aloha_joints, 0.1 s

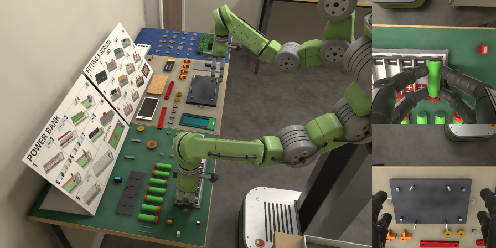R joints 21 -18 65 67 114 154 4, 446 -335 138, 0 0 -100, 0 100 0, 126, tips 18 -74 147, 18 74 147, -18 74 147, -18 -74 147. L joints 12 -8 50 58 137 123 34, 497 284 35, 1 0 -100, 2 100 0, 12, tips 19 14 146, 18 -14 146, -18 -14 146, -18 14 147. Torso joints 756. Base. Camera 433 826 899, 10 -71 -69, -99 -15 1
[0.207, -0.142, 0.873, 1.005, 2.398, 2.146, 0.595, 0.10, 0.019, 0.014, 0.146, 0.018, -0.014, 0.146, -0.018, -0.014, 0.146, -0.018, 0.014, 0.147, 0.359, -0.305, 1.139, 1.178, 1.997, 2.694, 0.068, 1.00, 0.018, -0.074, 0.147, 0.018, 0.074, 0.147, -0.018, 0.074, 0.147, -0.018, -0.074, 0.147, 0.756, 0.000, 0.000, 0.000]

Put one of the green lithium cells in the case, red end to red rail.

[0.207, -0.141, 0.874, 1.005, 2.398, 2.146, 0.595, 0.11, 0.019, 0.015, 0.147, 0.018, -0.016, 0.146, -0.018, -0.016, 0.146, -0.018, 0.015, 0.147, 0.359, -0.305, 1.139, 1.177, 1.997, 2.694, 0.068, 1.00, 0.018, -0.074, 0.147, 0.018, 0.074, 0.147, -0.018, 0.074, 0.147, -0.018, -0.074, 0.147, 0.756, 0.000, 0.000, 0.000]
